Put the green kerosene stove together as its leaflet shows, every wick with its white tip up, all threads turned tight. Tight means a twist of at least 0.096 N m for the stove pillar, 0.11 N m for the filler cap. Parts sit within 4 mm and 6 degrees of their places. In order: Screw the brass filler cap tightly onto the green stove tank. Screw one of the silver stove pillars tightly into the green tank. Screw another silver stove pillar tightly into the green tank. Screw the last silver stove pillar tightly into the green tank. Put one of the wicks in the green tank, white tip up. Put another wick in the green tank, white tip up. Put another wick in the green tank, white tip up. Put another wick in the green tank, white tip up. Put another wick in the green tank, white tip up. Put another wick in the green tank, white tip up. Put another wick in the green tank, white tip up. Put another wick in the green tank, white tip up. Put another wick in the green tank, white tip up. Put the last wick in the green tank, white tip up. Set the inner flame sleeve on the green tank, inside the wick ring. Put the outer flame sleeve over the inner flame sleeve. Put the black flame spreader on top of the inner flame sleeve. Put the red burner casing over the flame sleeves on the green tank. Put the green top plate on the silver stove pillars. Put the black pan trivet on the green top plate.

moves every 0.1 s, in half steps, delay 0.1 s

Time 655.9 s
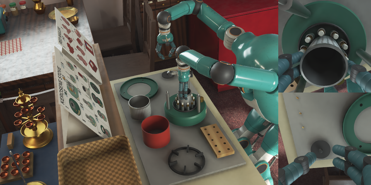C537 R509764679500600500402500481032t500475646i512524647m488524647e557717733 L528775606500600500524500597063t500540645i512460647m488461647e561704540

R464516441500510500500t500474500i500526500m500526500 L500498500t500502500i500497500m500497500
R459518431500512500500t500475500i500527500m500527500 L500496500t500503500i500496500m500496500
R457518429500512500500t500472500i500523500m500523500 L500492500t500507500i500493500m500493500
R456520424500512500500i500522499m500522499 L500478500t500507500i500495500
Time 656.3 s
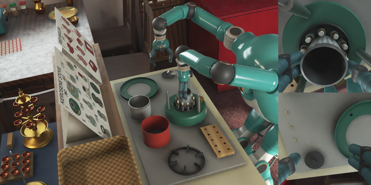C537 R501767666500600501401500488094t500444646i512555648m488555648e544720722 L528774606500600500524500597069t500543645i512456647m488457647e561704540

R456520424500512502500t500487499 L500460496
R456518424500512502500i500508499m500508499 L506434476t500502500
R457518427498512502500t500497500e455506430 L514420453
R457520427498512502500t500498500 L524440422500502498500
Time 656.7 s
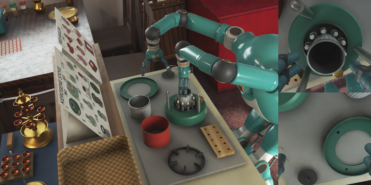C537 R490772647500600500400500499126t500426646i512573646m488573646e533723707 L529761601499600500524500597079t500549645i512453647m488453647e566698535

R457520427500512500500t500499500 L530474398
R456520424500512500500 L533498388e551498404
R456518424500512502500 L533508388e557502408
R457518427500512502500 L535510388e563510409
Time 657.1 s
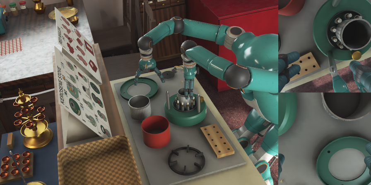C537 R481776633501600500400501507126t500425646i512573646m488573646e525726689 L535758581500600501525499597079t500549645i512453647m488453647e577697514

R457518427500512502500 L535510388e567516415
R459518431500510502500 L532510390e570520421
R463518437500510502500 L533512388e576522428
R472512452498508500500 L532510390
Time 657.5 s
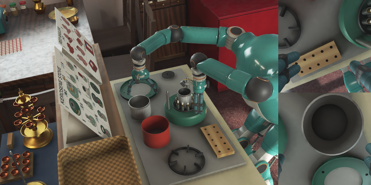C537 R471781615500600501401500517126t500425646i512573646m488573646e522728669 L544761553500600501525499597079t500549645i512453647m488453647e593702496

R482508469500506500500 L532510396
R491504485500502502500 L526508418
R496502496 L518506443
L508502473
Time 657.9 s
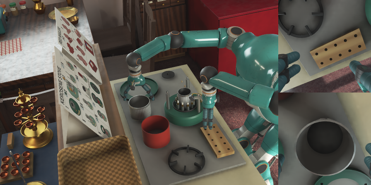C537 R469782611500600500402500519126t500425646i512573646m488573646e522729663 L550763534500600501525499597079t500549645i512453647m488453647e607707487

hold
hold
hold
L500500500
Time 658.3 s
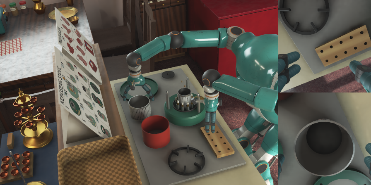C537 R469782611500600500402500519126t500425646i512573646m488573646e522729663 L550762533501600500525500597079t500549645i512453647m488453647e608707486

hold
R500500502
hold
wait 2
R500514498
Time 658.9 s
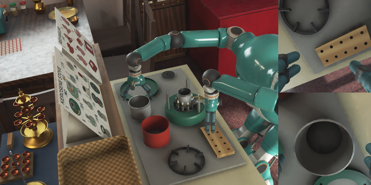C537 R469782611500600500402500519126t500425646i512573646m488573646e522729663 L550762533501600500525500597079t500549645i512453647m488453647e608707486

R498530496
R498538496
R500536498
R502522500
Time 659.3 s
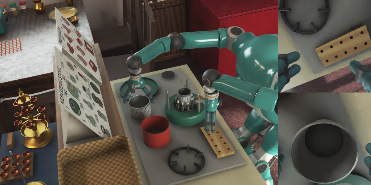C537 R468789610500600500402500519126t500425646i512573646m488573646e522733663 L550763533501600500525500597079t500549645i512453647m488453647e608707486

R500506502
hold
hold
Rt500504500i500495500m500495500
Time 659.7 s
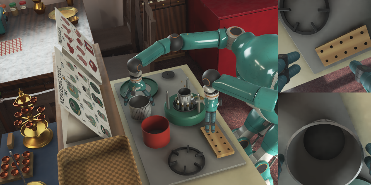C537 R469790611500600500402500519126t500426646i512572647m488572647e522734663 L550762533501600500525500597079t500549645i512453647m488453647e608707486

Rt500512500i500487500m500488500
Ri500488500m500488500
Rt500510500i500489500m500489500
Rt500501500i500498500m500489500
Rt500502502i500496501m500497501
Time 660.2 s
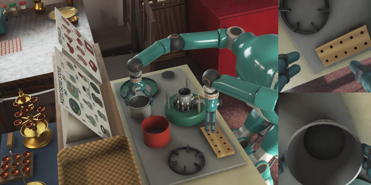C537 R468790611500600500402500519108t500435645i512561646m488560646e522734663 L550763533501600500525500597079t500549645i512453647m488453647e608707486

Rt500511503i500491502m500493502
R500500498t500520504i500487502m500489502
R500496498m500487502
R500478500t500520502i500484501m500484501
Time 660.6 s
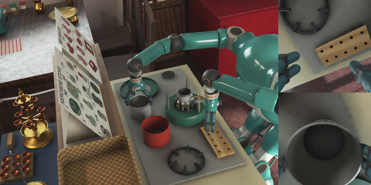C537 R469790611500600500402500519107t500436647i512560647m488560647e522734663 L550763533501600500525500597079t500549645i512453647m488453647e608707486

R500450500i500483501
R500416500e507452490
R502390500e509440483
R502378500e514440473
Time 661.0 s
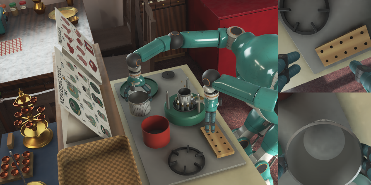C537 R468776611500600500402500519107t500436646i512560647m488560647e523725661 L550762533501600500525500597079t500549645i512453647m488453647e608707486

R508382499e518440471
R530388496e517444493
R557402494e513450519
R581428494e508458547
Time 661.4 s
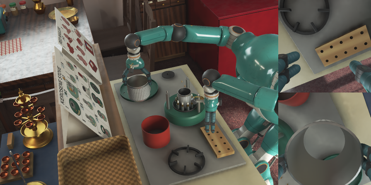C537 R473751610499600500402499519107t500436646i512560647m488560647e526712660 L550763533501600500525500597079t500549645i512453647m488453647e608707486

R599456493e509464563
R611470490e516456559
R615478489e518458548
R619480489e517468539
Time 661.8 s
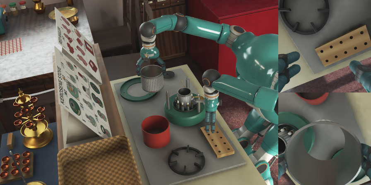C537 R495741608499600500402499519107t500436646i512560647m488560647e529703673 L550763533501600500525500597079t500549645i512453647m488453647e608707486

R619484491e514476531
R613504491e508486523
R603534490e503500518
R569572491e493520514
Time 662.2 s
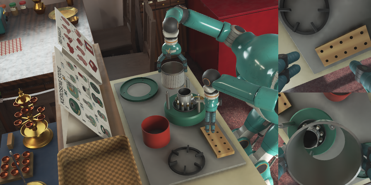C537 R521741606499600500402499519107t500436646i512560647m488560647e531700678 L550762533501600500525500597079t500549645i512452647m488453647e608707486

R533598494e485534511
R512592499
R504566500
R500534498
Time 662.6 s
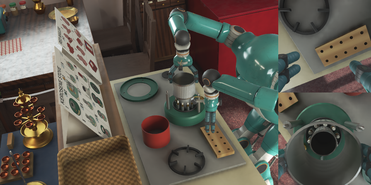C537 R528759606500600501402500519107t500436646i512560647m488560647e528707680 L550762533501600500525500597079t500549645i512453647m488453647e608707486

hold
hold
hold
R500500502
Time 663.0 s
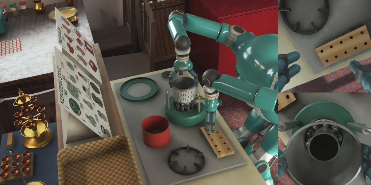C537 R528762606500600500402500519107t500436646i512560647m488560647e528708680 L550763533501600500525500597079t500549645i512453647m488453647e608707486

R502504502
R502508504
R502510502
R502510502
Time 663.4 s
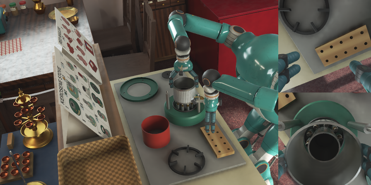C537 R528763606500600500402500519107t500436646i512560647m488560647e528709681 L550763533501600500525500597079t500549645i512453647m488453647e608707486

R500510500
R500510500
R500512500
R500512500
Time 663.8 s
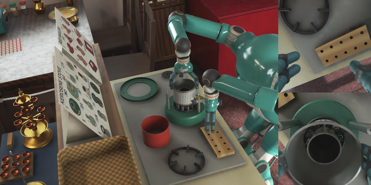C537 R528766606500600500402500519107t500436646i512560647m488560647e527710681 L550763533501600500525500597079t500549645i512453647m488453647e608707486

R500510500
R500510500
R500510500
R500510500
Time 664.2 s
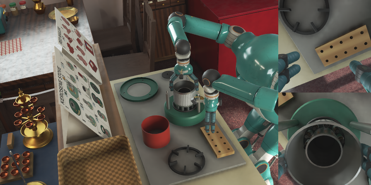C537 R528769606500600500402500519107t500436646i512560647m488560647e527711681 L550762533501600500525500597079t500549645i512453647m488453647e608707486

R500510500
R500510500
R500510500
R500510500
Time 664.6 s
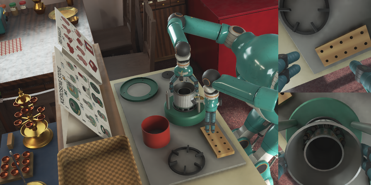C537 R528771606500600500402500519107t500436646i512560647m488560647e526712681 L550762533501600500525500597079t500549645i512453647m488453647e608707486

R500510500
R500510500
R500510500
R500510500
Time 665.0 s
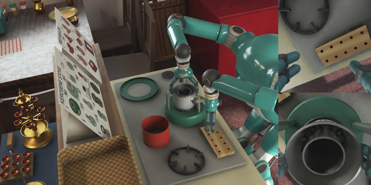C537 R528774606500600500402500519107t500436646i512560647m488560647e526713681 L550763533501600500525500597079t500549645i512453647m488453647e608707486

R500510500
R500508500
R500504500
R500498500
hold
R500500500
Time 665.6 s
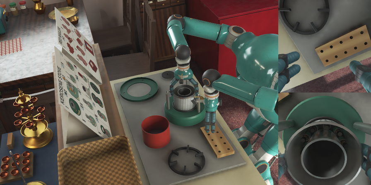C537 R528775606500600500402500519107t500436646i512560647m488560647e526714681 L550763533501600500525500597079t500549645i512453647m488453647e608707486

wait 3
Rt500511502i500490501m500490501
R500498500t500502500i500498500m500498500
Rt500499500i500501500m500501500
R500496500t500498500i500502500m500502500
Rt500497500i500503500m500504500
R500494500t500496500i500507500m500507500
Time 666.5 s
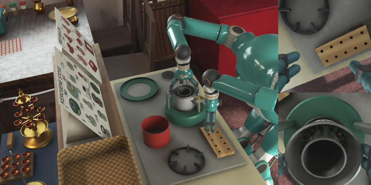C537 R528774606500600500402500519113t500433646i512563647m488563647e526714681 L550762533501600500525500597079t500549645i512453647m488453647e608707486

R500486500t500494500i500508500m500508500
R500478500t500496500
R500472500
R500472500
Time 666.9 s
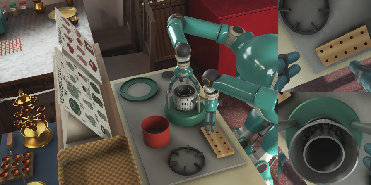C537 R528769606500600500402500519126t500427646i512571646m488571646e526712681 L550762533501600500525500597079t500549645i512453647m488453647e608707486

R500482500
hold
hold
Rt500501500
R500496500t500504500i500495500m500496500
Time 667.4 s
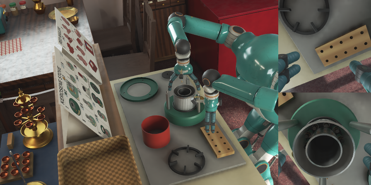C537 R528768606500600500402500519126t500427646i512571646m488571647e527711681 L550763533501600500525500597079t500549645i512453647m488453647e608707486

R500476502t500512500i500488500m500488500
R499454508t500511500i500488500m500488500
R495442536t500509500i500488500m500489500
R489444567t500506500i500488500m500489500
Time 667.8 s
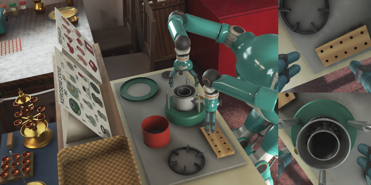C537 R528759610500600500402500519101t500440646i512557647m488558647e529708684 L550763533501600500525500597079t500549645i512452647m488453647e608707486

R483478593t500505500i500488500m500488500e527494588
R480520605t500506499i500488500m500488500
R480542609t500507499i500488500m500488500
R480546609t500508500i500488500m500488500
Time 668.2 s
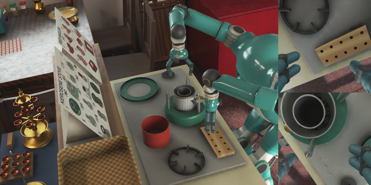C537 R523761634500600500402500519076t500448645i512541647m488542647e535710705 L550763533501600500525500597079t500549645i512453647m488453647e608707486

R480546611t500509500i500488500m500488500
R480546609t500509500i500488500m500488500
R482546607t500509500i500488500m500488500
R482546609t500510500i500488500m500488500
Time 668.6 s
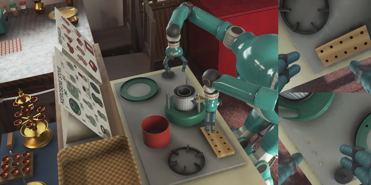C537 R519770656500600500402500519054t500458646i512528647m488530647e548716725 L550762533501600500525500597079t500549645i512453647m488453647e608707486

R480544609t500512500i500495500m500494500
R480546609t500512500i500495500m500494500
R480546609t500512500
R480548607t500502499m500498499
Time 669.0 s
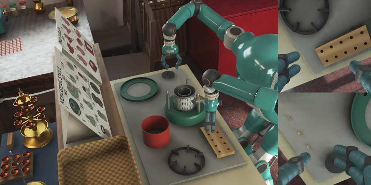C537 R515781680500600500402500519032t500472646i512521647m488521647e563718737 L550762533501600500525500597079t500549645i512453647m488453647e608707486

R483560597t500506498i500494498m500493498
R486570581t500503500i500499500m500499500
R490566551t500507499i500496499m500496499
R496554524t500512497i500492498m500493498
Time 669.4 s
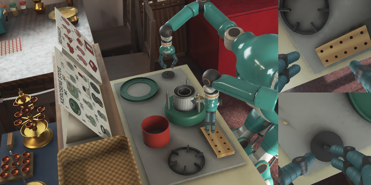C537 R512795697500600500402500519024t500477645i512518646m488518646e570718741 L550762533501600500525500597079t500549645i512453647m488453647e608707486

R497530508t500499500i500501500m500501500
Rt500498501i500505501m500504501
R500500498m500506502
Rt500499501
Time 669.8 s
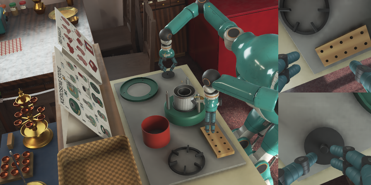C537 R512799698500600500402500519023t500479645i512519646m488519646e570719740 L550762533501600500525500597079t500549645i512453647m488453647e608707486

Rt500500501
hold
R500502498
R502506494
R503516492
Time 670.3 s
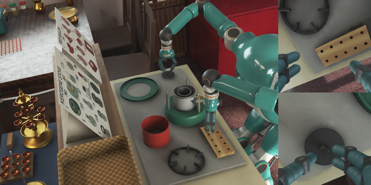C537 R512799697500600500402500519024t500479646i512520646m488520647e569719740 L550762533501600500525500597079t500549645i512453647m488453647e608707486

R500528496
R500526500
R500514502
hold
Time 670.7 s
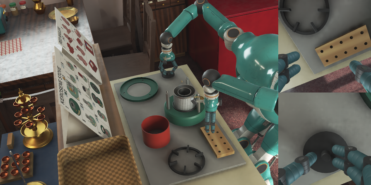C537 R512804697500600500402500519024t500479646i512520646m488520647e568720740 L550762533501600500525500597079t500549645i512453647m488453647e608707486

hold
Rt500505500i500496500m500495500
hold
Rt500505500i500495500m500495500
Rt500505500i500495500m500495500
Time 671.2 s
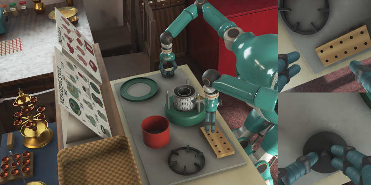C537 R512804697500600500402500519017t500483646i512517646m488516647e568720740 L550762533501600500525500597079t500549645i512453647m488453647e608707486

Rt500505500i500495500m500495500
Rt500505500i500495500m500495500
Rt500505500i500495500m500494500
Rt500500499i500495500m500499500
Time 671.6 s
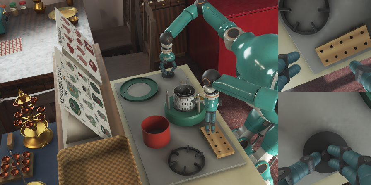C537 R512803697500600500402500519008t500487646i512511647m488512647e568720740 L550762533501600500525500597079t500549645i512453647m488453647e608707486

Rt500500499i500498500m500500499
Rt500505498i500498499m500496498
Rt500508498m500495499
Rt500506498
R500488498t500505499m500496499
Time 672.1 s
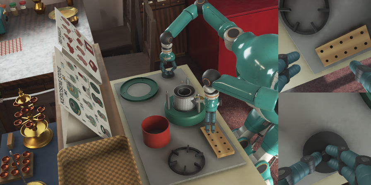C537 R512803697500600500402500519006t500488646i512510647m488511647e568720740 L550762533501600500525500597079t500549645i512453647m488453647e608707486

R501464492
R504438474t500505498i500497499m500495498
R512418447
R516416421
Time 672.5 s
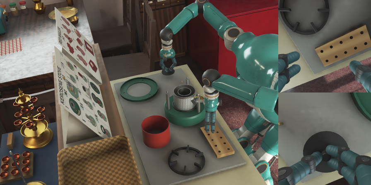C537 R513791691500600500402500519006t500488646i512510647m488511647e568718740 L550762533501600500525500597079t500549645i512453647m488453647e608707486

R517430403500500500500
R520442393i500497498
R520444389
R520444391e430494447
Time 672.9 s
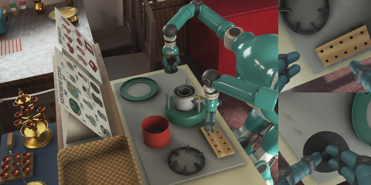C537 R517777668500600500402500519005t500488646i512510646m488511647e556719732 L550762533501600500525500597079t500549645i512453647m488453647e608707486

R520446389e429488436
R520446389e428488424
R520446389e432484417
R520446391e441478409
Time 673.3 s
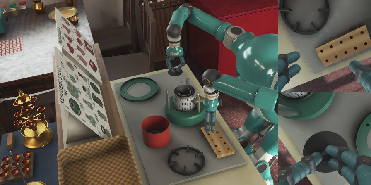C537 R523764641500600500402500519005t500488646i512510646m488511647e540716716 L550762533501600500525500597079t500549645i512453647m488453647e608707486

R522444391e449472402
R522446391
R520448389
R520480397
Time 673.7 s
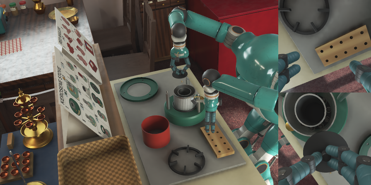C537 R527752617500600500402500519005t500488646i512510646m488511647e530710693 L550762533501600500525500597079t500549645i512453647m488453647e608707486

R517528409
R511558439
R504562474e489522481
R500544496
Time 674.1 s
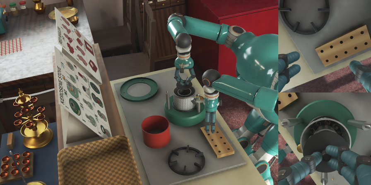C537 R529763606500600501402500519005t500488646i512510646m488511647e526713680 L550763533501600500525500597079t500549645i512453647m488453647e608707486

R500520502
hold
hold
hold
R500504500
